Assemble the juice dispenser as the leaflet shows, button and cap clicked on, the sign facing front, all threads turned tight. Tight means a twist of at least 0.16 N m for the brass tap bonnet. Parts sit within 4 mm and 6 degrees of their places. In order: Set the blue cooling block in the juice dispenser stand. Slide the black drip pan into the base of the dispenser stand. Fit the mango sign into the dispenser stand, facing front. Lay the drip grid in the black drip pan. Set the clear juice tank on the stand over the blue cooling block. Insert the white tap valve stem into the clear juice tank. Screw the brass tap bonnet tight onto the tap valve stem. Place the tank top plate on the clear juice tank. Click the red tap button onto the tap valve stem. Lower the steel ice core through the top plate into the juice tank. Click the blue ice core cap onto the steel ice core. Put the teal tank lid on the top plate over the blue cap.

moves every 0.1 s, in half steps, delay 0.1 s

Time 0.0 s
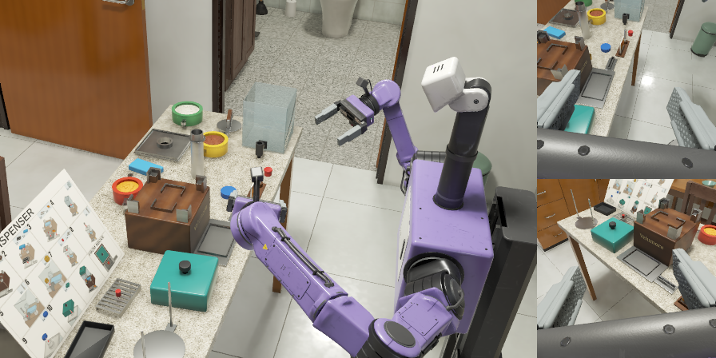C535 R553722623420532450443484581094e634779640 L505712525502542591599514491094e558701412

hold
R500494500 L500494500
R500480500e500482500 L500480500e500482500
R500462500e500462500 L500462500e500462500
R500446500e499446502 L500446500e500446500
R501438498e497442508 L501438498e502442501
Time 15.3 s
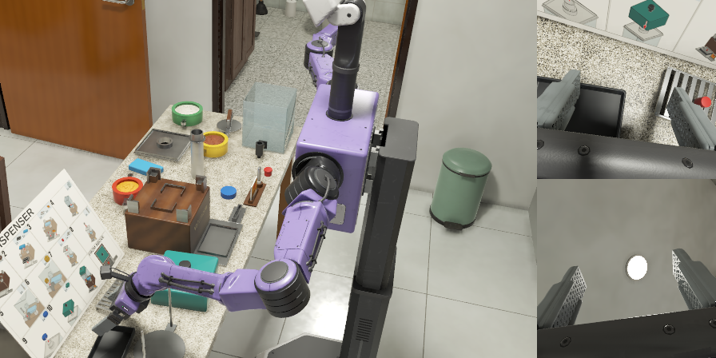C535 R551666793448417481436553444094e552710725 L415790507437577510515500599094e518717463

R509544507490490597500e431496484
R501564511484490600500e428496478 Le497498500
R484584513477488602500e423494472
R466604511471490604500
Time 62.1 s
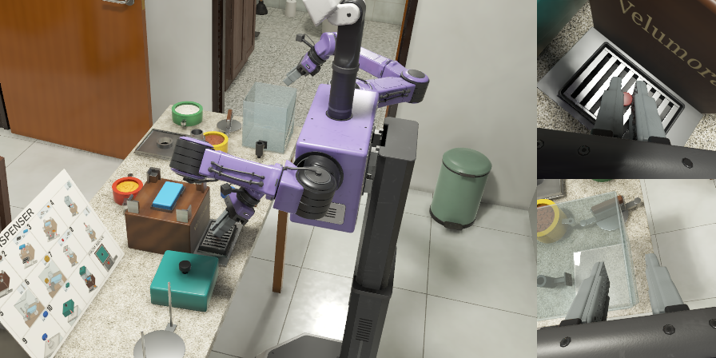C535 R530750759435574517525500597041e626717692 L476793593439577481470500595013e466702552

R473530504
R458548508
R450556511 L503498500
R450556511 L515482504
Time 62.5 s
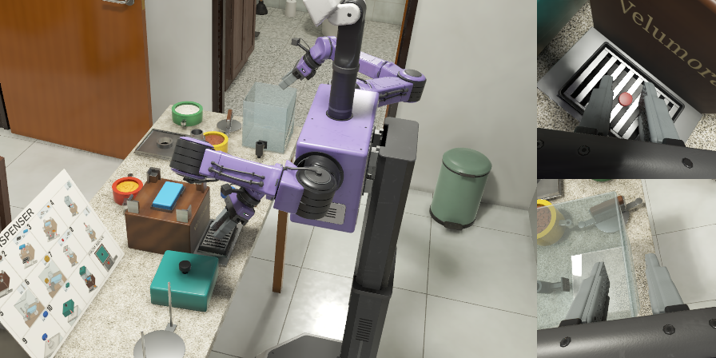C535 R525755760435574517525500597041e624718695 L476793593439577481470499595030e466702552

R454552509 L527462504500498500500
R465540508 L529444490500490500500
R475528506 L521436468499482502500
R488514503 L496438438499470502500
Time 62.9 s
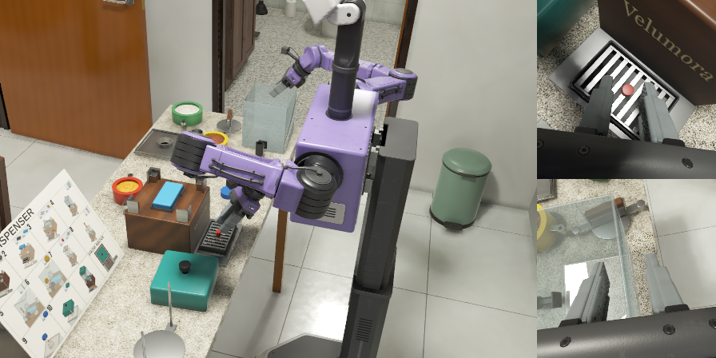C535 R517765763435574517525500597041e618721701 L481785592440577478466499594030e466697551

R494506501500500500460 L476444414499462502500
L459448398499458502500
L449450393498458503510
L436454398496466502500
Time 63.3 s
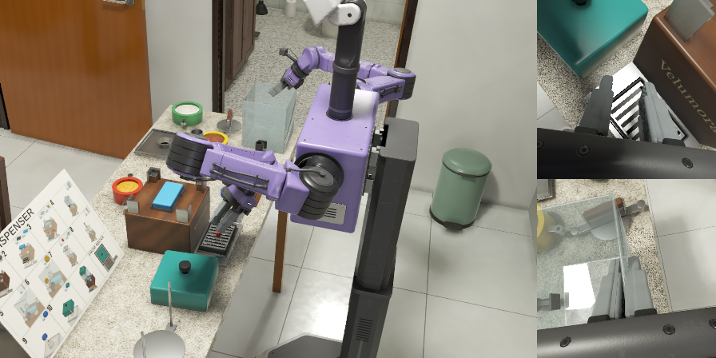C535 R516765763435575517525500597007e618721702 L475775575445576465445499583038e466691534

L424460406496476502500
R498502499 L407466421498492503500
L394472434498508503500
L390480448498526503500
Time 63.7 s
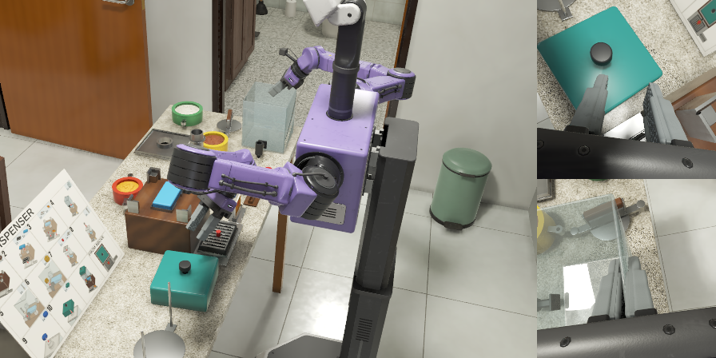C535 R516765763435574517525500597007e618721702 L463770562448575459437499578040e469686518

L393488461498538503500
L407494472498544503500
L420496482498546503500
L433498488498546503500
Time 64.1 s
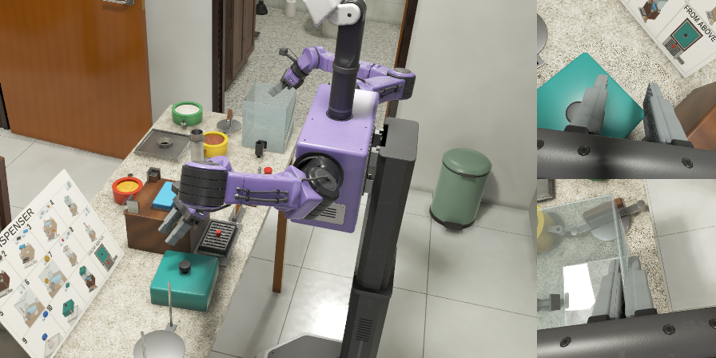C535 R516765763435574517525500597007e618721702 L445767555440574470455500589040e477684500

L442498490499546504500
L449498490500546503500
L455498489500546503500
L459498488500546503500
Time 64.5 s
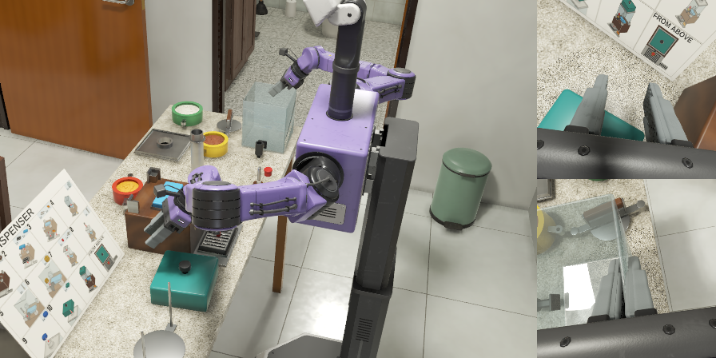C535 R516765763435574517525500597007e618721702 L435767553433573488482500598040e484688488

L462500487500546503500
L464500487500546503500
L466500485499544502500
L468498485500544503500
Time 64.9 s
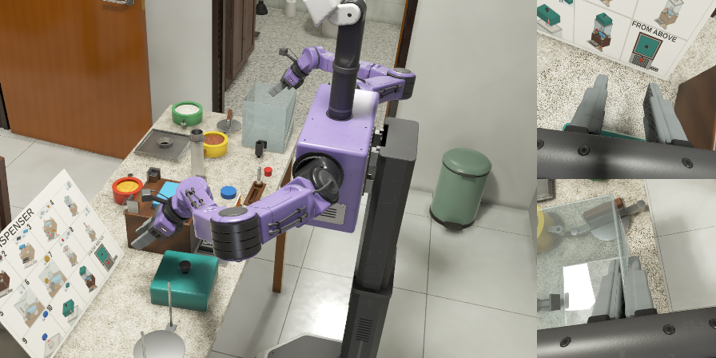C535 R516765763435574517525500597007e618721702 L428767551431572507510500600040e494695476

L468498485502544501500
L471500485502546501500
L471500485502546501500
L473498486500544503500
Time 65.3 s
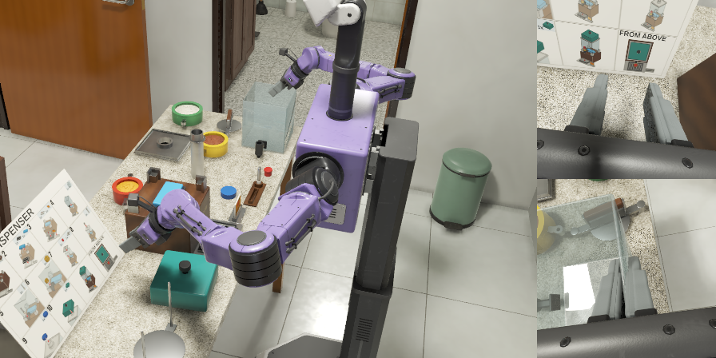C535 R516765763435574517525500597007e618721702 L423767548436572528540499592040e506705467

L473498486500542503500
L479498488500536503500
L483500492502528501500
L491500495
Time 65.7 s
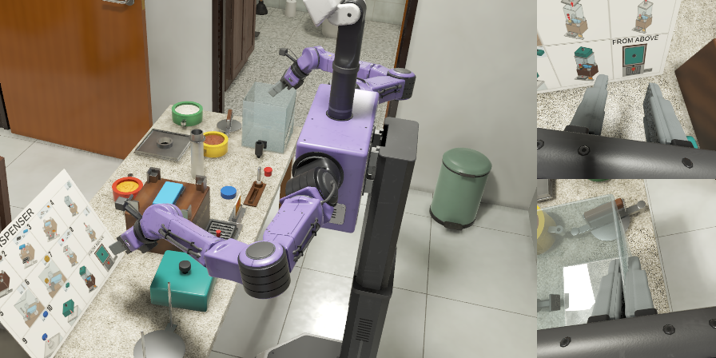C535 R516765762435574517525500597007e618721702 L419767545442571541558500582040e509708466

L496498499500508500500
hold
hold
hold
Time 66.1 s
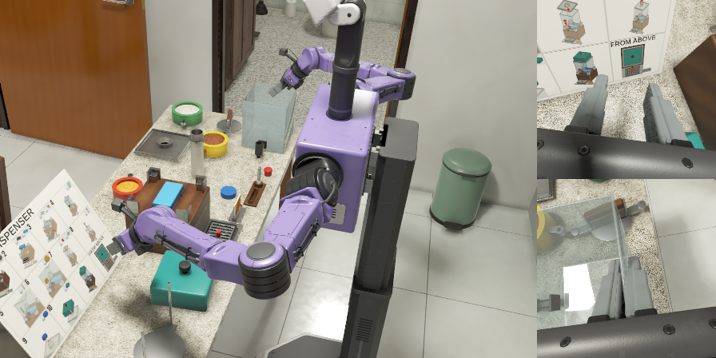C535 R516765762435574517525500597007e618721702 L418766545445571544562500578040e509708466

R495478493500498500500
R488454483500494500500
R471434456500486500500
R459428429496478502500e497482508
R449436406498472503500
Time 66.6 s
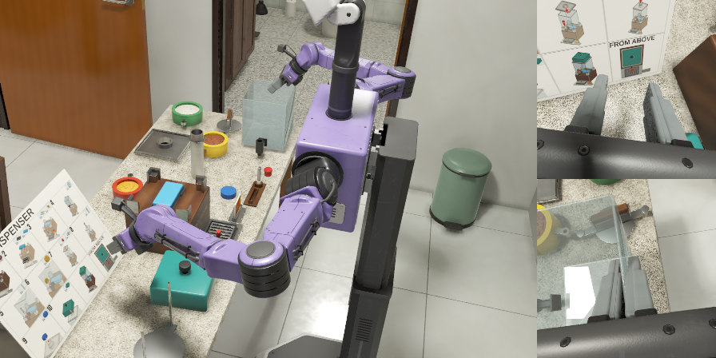C535 R513758758435575514520499598007e617719702 L418766546445571544562500578040e509708466

R447446399498468503500
R447456396498466503500
R449458398496466502500
R453458396496468502500
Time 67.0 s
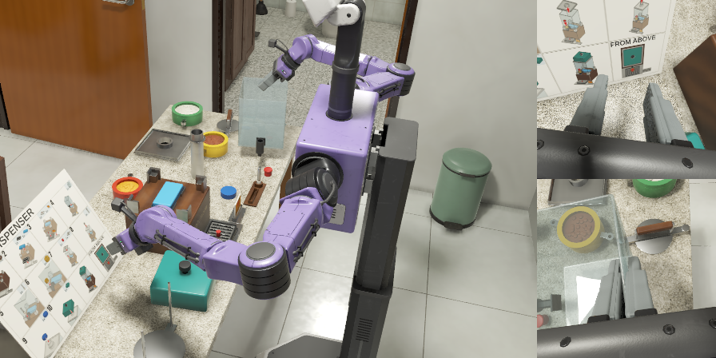C535 R505750743433574503503499600007e616717704 L418766545445571544562500578040e509708466

R455456393497470500500e474494523
R456456391497470500500e476490524
R458458390496468499500
R458460392496468499500
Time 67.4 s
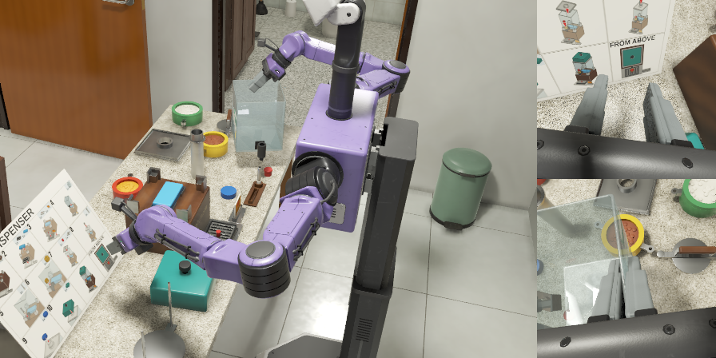C535 R495742722434575489481499598007e611716709 L418766545445571544562500578040e509708466

R457460394497468500500
R457460394497470500500
R457462394497470500500
R455462393496470499500
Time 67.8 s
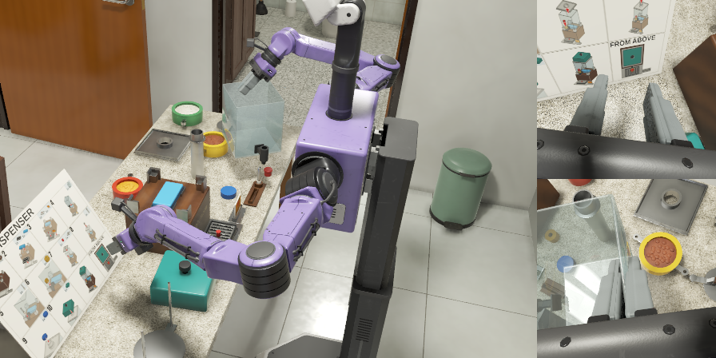C535 R487736704438575476463499593007e602715716 L418766545445571544562500578040e509708466

R454462394496470499500
R451464397497470500500
R450464402497470500500
R448464402497472500500
